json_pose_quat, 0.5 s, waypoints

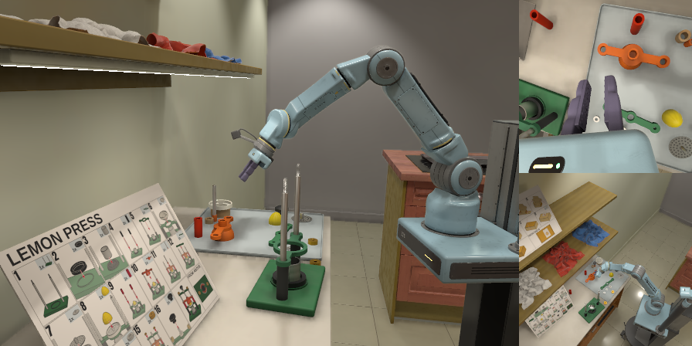R 705 -21 219, 61 11 -79, 17 -99 0, 19. Base. Camera 733 1178 495, -6 -97 -22, -100 6 1
{"arm": {"position": [0.705, -0.021, 0.219], "rotation": [0.030, -0.942, -0.081, -0.324], "gripper": 0.019}, "base": [0.000, 0.000, 0.000]}

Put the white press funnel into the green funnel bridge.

{"arm": {"position": [0.750, -0.191, 0.122], "rotation": [0.014, -0.941, -0.025, -0.337]}}
